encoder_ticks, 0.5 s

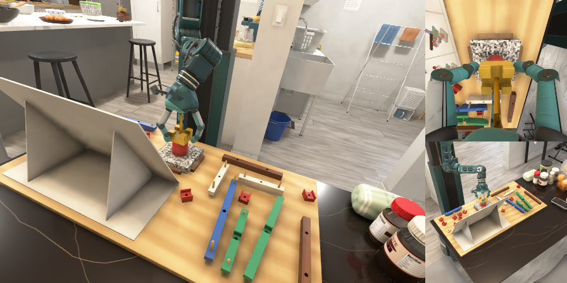R joints -36 -14 112 -37 -84 -112, 309 85 105, -2 -1 -100, -83 55 1, 71, tips 0 -44 152, 38 22 152, -38 22 152. Torso joints 791. Base. Camera 817 320 444, -82 -21 -54, -32 94 12
1640,1889,3320,1627,1093,779,71,0,-44,152,38,22,152,-38,22,152,791,0,0,2048

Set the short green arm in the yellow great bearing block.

1548,1937,3401,1676,1065,597,71,0,-43,152,38,22,152,-38,22,152,791,0,0,2048
